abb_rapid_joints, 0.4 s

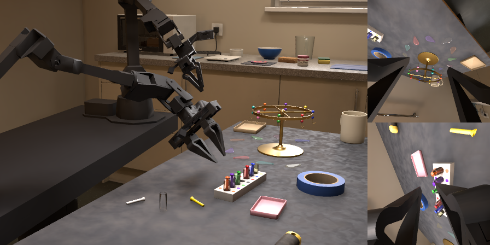R joints 56 47 60 -49 62 -8, 511 -46 96, 71 -13 -69, -70 5 -72, 25. L joints 48 -8 116 -34 61 77, 368 277 202, 52 15 -84, -27 96 0, 66. Camera 789 -1101 433, -32 92 -23, 94 33 1
T_ROB_R: MoveAbsJ [55.8,46.5,60.2,-48.6,61.7,-8.5], vmax, fine, tool0;
T_ROB_R: g_MoveTo 24.9;
T_ROB_L: MoveAbsJ [47.9,-8.3,116.2,-33.7,60.9,77.1], vmax, fine, tool0;
T_ROB_L: g_MoveTo 66.0;

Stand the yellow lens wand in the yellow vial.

T_ROB_R: MoveAbsJ [53.2,43.6,64.9,-36.5,65.9,-54.7], vmax, fine, tool0;
